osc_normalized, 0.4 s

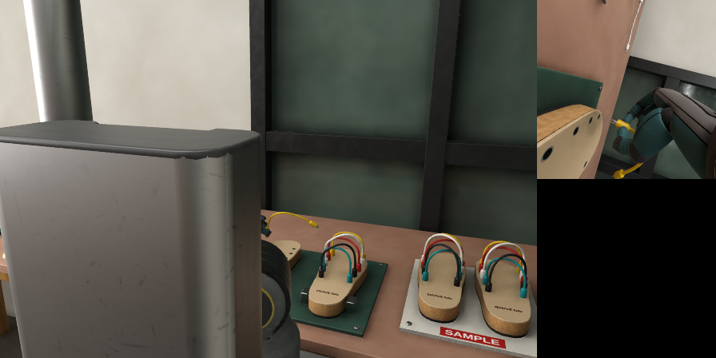R 482 156 73, 53 -64 -56, 81 57 11, 1, tips 14 29 91, 16 46 92, 5 38 52. Base. Camera -408 -228 454, 89 39 -26, 40 -92 -1

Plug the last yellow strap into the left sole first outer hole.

[0.004, 0.005, -0.036, -0.076, -0.021, 0.000, 1.00, 0.000, 0.000, 0.000, 0.000, 0.000, 0.000, 0.000, 0.000, 0.000, 0.000, 0.000, 0.000]
